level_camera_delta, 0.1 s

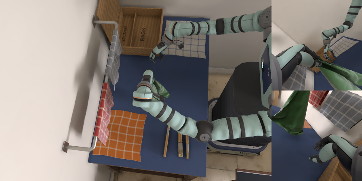R 10 1244 696, -8 96 -26, -92 -17 -35, 26, tips 13 20 105, 18 59 106, 4 59 105. L -25 1072 509, 10 92 37, -3 37 -93, 0, tips 12 -34 105, 19 -41 105, 4 -41 106. Base. Camera 1364, -8 92 38, 100 9 0

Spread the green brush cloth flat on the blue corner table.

R500500500500500500499t500500500i500501500m500500500 L500500500t502483494i497509496m500505497 B500500500
